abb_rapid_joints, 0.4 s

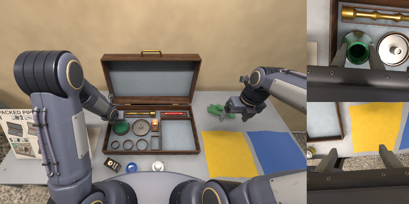R joints 1 1 -11 111 -21 64 -4, 352 -334 302, 0 0 -100, 0 -100 0, 87. L joints -24 41 -31 121 -26 1 26, 464 200 116, 37 0 -93, -1 -100 0, 41. Torso joints 593. Base. Head 0 52. Camera 48 -1 800, 62 0 -78, 0 -100 0
T_ROB_R: MoveAbsJ [1.2,1.5,-11.1,111.4,-21.3,64.2,-3.5], vmax, fine, tool0;
T_ROB_R: g_MoveTo 87.0;
T_ROB_L: MoveAbsJ [-24.1,41.3,-30.8,120.9,-26.0,0.5,25.6], vmax, fine, tool0;
T_ROB_L: g_MoveTo 41.3;
Set_torso [592.7];
Set_base [0.0,0.0,0.0];
Set_head [0.0,51.6];

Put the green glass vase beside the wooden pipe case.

T_ROB_R: MoveAbsJ [1.3,1.5,-11.1,111.4,-21.3,64.1,-3.5], vmax, fine, tool0;
T_ROB_L: MoveAbsJ [-24.1,42.3,-30.9,120.9,-25.8,-0.5,25.8], vmax, fine, tool0;
T_ROB_L: g_MoveTo 32.5;
Set_base [0.0,0.2,0.0];
